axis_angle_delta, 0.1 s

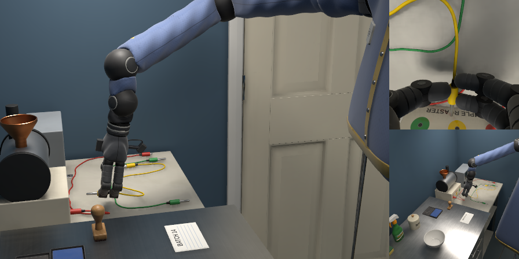R 763 -340 57, 22 1 -98, -26 96 -5, 4, tips 0 -15 159, 15 10 160, -15 13 161. Base. Camera 485 1128 710, 2 -95 -31, -100 -2 -1

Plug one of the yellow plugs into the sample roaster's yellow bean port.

position: 2.1 1.6 -0.8; rotation: 0.63 0.76 -0.19 2.9; gripper: 0.0; thumb: 0.0 1.3 -0.8; index: 0.0 -0.9 -0.5; middle: 0.0 -1.2 -0.7
base: 0.0 0.0 0.0
